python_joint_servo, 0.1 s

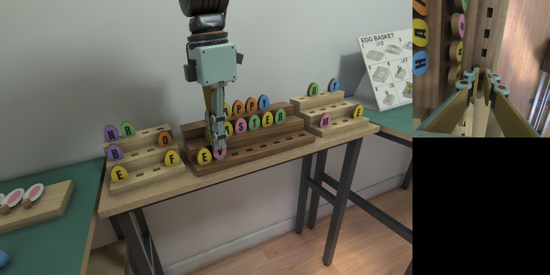R joints -5 48 97 0 36 95, 848 70 883, 0 0 -100, -100 1 0, 10. Torso joints 143. Base. Camera 370 234 1144, 86 -24 -44, -32 -94 -11
arm.servo_j([-0.085, 0.829, 1.690, -0.002, 0.621, 1.663])
arm.gripper.move(0.010)
torso.move(0.143)
base.move(0.000, 0.000, 0.000)

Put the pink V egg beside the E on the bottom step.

arm.servo_j([-0.086, 0.835, 1.690, -0.002, 0.616, 1.664])
arm.gripper.move(0.000)
